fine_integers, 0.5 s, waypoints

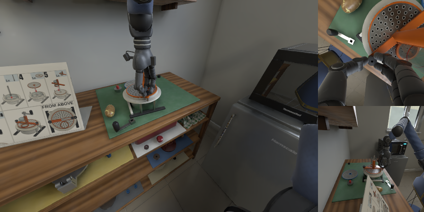R 577 -46 144, 1 1 -100, 83 -56 0, 14, tips 0 -19 175, 15 17 177, -15 19 177. Base. Camera 139 -21 387, 78 -15 -61, -20 -98 0
57700,-4550,14405,-27672,-14770,-151,1353,0,-1853,17502,1517,1650,17651,-1517,1850,17724,0,0,0

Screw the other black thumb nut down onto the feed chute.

57913,-4493,14386,-30977,-4735,-79,0,0,95,16694,1517,500,17251,-1517,84,17020,2,-5,-5
